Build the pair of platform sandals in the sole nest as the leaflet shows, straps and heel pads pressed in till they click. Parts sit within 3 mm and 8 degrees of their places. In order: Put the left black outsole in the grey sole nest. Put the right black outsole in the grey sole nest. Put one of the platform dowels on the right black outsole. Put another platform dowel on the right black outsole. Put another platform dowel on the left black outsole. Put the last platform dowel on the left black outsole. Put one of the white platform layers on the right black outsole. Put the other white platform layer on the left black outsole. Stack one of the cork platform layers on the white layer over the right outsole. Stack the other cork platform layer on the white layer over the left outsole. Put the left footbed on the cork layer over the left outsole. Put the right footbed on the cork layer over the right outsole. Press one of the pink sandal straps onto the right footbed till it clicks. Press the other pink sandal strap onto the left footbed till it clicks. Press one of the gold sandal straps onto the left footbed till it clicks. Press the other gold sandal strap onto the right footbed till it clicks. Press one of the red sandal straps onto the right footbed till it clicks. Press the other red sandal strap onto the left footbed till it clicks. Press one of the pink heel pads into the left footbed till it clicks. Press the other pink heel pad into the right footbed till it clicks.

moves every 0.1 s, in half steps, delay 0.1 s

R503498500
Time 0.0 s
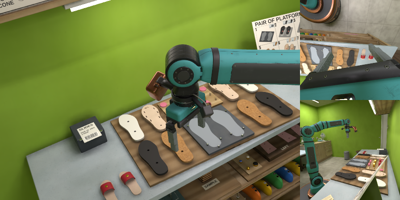C535 R507656421500600500430500428110

E506510
E521534
E542568
E562601
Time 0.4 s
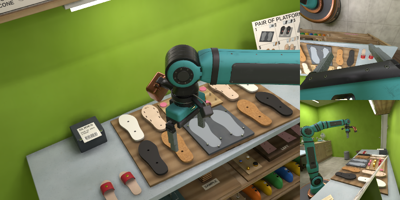C535 R507656421500600500430500428110

E575623
E579628
E571615
E553586
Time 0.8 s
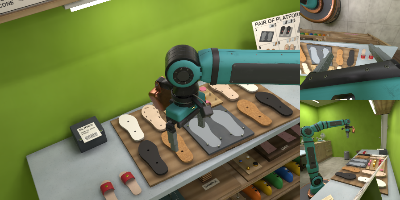C535 R507656421500600500430500428110

hold
hold
hold
hold
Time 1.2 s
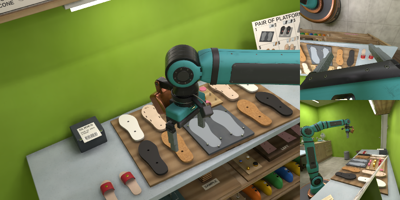C535 R507656421500600500430500428110

hold
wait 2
R494518511500502500462
R486540525500506500500
R468570548500510500500
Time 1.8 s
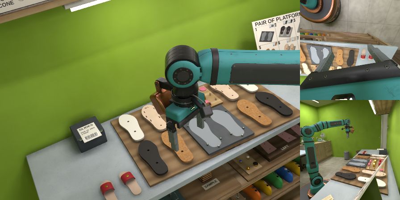C535 R507658422500600500430500429093

R453588566500514500500
R443604579500516500500
R441616584501518501500
R440624586501518501500
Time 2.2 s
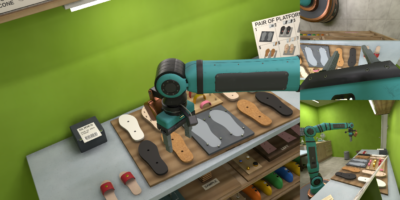C535 R499673432501600499425500434072

R440628586502518501500
R439630585502518501500
R440628585502518501500
R442622584500516503500
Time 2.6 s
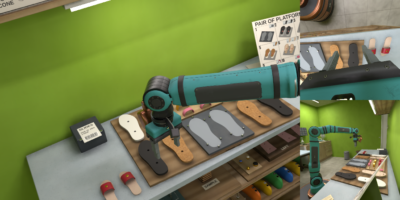C535 R488694446501600500418500442072

R445612581501516503500
R452598569501514503500
R462580554502512501500
R477554535
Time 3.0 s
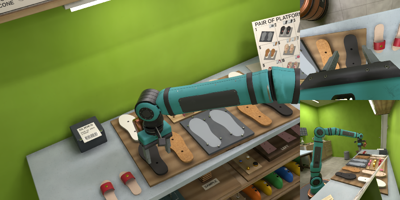C535 R479712459500600499414500450072

R489530519
hold
hold
hold
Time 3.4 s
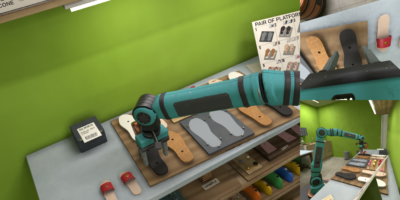C535 R477718462500600500412500452072

hold
hold
hold
hold
R504494500
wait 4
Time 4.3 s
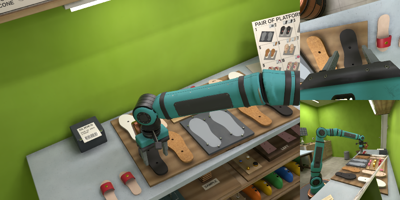C535 R477718462500600500413500452072

R500508500
R500520500
R500528500
R500528500
R501522498
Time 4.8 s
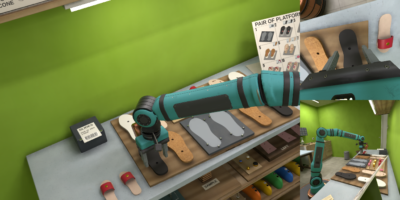C535 R477720462500600500413500452072

R503514499
hold
R502502501500502500460
R502500501500502500460
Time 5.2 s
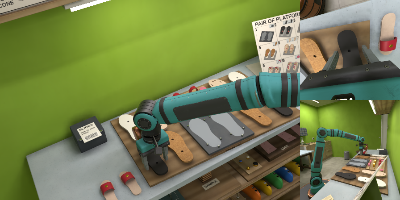C535 R477724462500600500413500452072

R502498501500500500460
R503498499500500500490
R503496499500500500490
R503490499500500500490
R506482501
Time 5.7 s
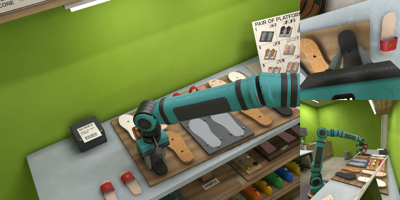C535 R477724462500600500412500452050

R522476510
R545476522
R582478542
R613480560
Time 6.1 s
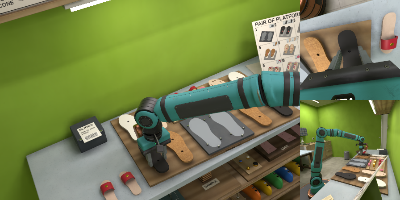C535 R479721463500600500412500452050

R635484570
R644488574
R646492575
R646494575
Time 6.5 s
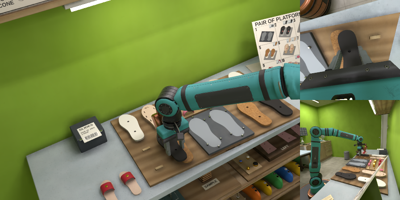C535 R499719474500600500412500452050

R637494570
R627496565
R600498550
R571500537
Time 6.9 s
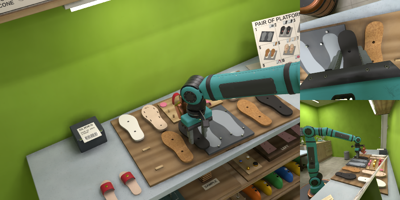C535 R521719485500600500412499452050

R541500520
R520502509
hold
hold
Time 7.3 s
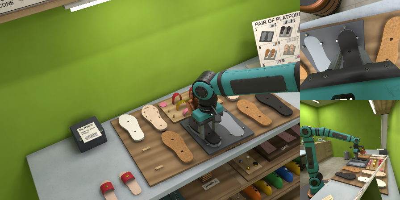C535 R530719490500600500412500452050

hold
R500498500
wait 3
R503500499501500503500
R503504499
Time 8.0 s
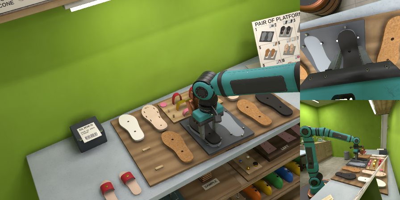C535 R530719490500600500412500452050

R503508499
R503510499
R503512499
R503510499
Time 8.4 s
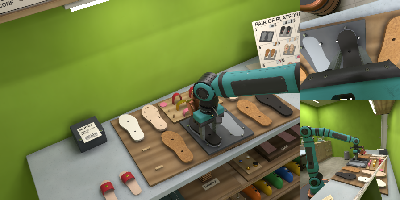C535 R530721490499600500412500452050

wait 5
R501498498
hold
R501500498
hold
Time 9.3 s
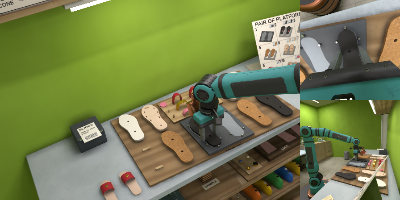C535 R530722490499600500412500452050

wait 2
R498500499
hold
R499500497499500502510
R501500498
hold
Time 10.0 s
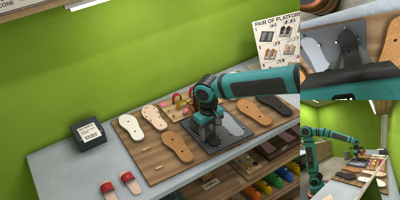C535 R530723490499600500412500452059

hold
R503494499
R503484499
R504472500
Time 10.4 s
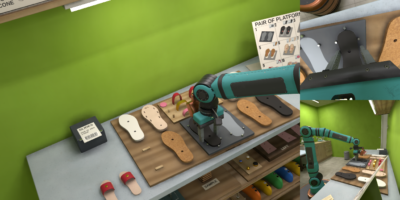C535 R530723490499600500412499452060

R518464508
R542462519500502500500
R579466534500504500500
R613472548500504500512
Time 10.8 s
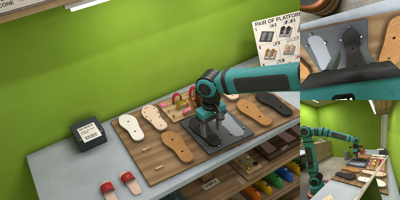C535 R534717492499600500412499452060

R635482557501506498500
R644488561501506498500
R646494562501506498500
R647498564501506498500
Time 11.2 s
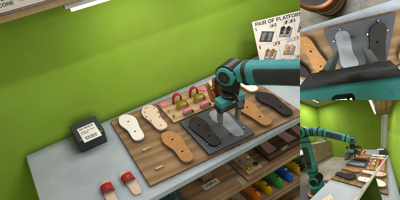C535 R554715501499600500411499455072

R648502562501506498500
R647504563501506498500
R647506563501506498500
R647506564501506498500
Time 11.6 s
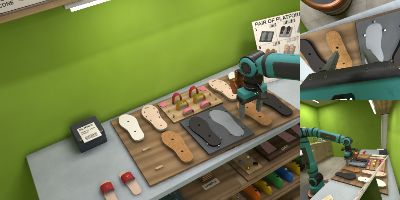C535 R578715511499600499409498458072

R644510561501506498500
R637510556502506496500
R618510549
R594508540502504496500
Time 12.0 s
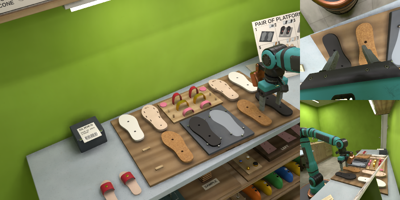C535 R600717521499600499408498461072

R563506526
R535504514
hold
hold
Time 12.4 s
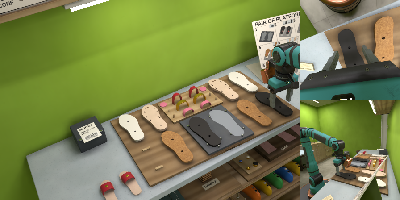C535 R610718525500600499407499463072

hold
hold
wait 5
R501508496
R501518496
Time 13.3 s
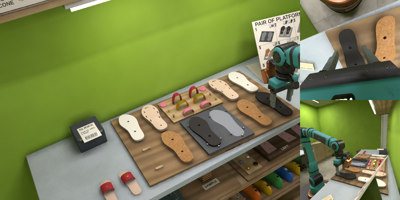C535 R611718526500600500407500463072

R501526498
R501528498502500501500
R501522498
R499516497
